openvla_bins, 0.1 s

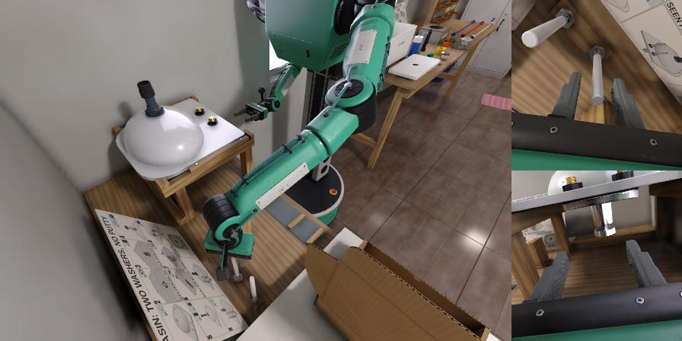R -64 -252 1114, -70 43 -57, -71 -47 53, 66. L -58 243 638, 5 71 71, -98 -10 16, 36. Base. Camera 751, -5 -71 -70

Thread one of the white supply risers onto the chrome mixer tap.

128 128 128 128 128 128 154 128 132 132 128 128 128 82 128 128 128
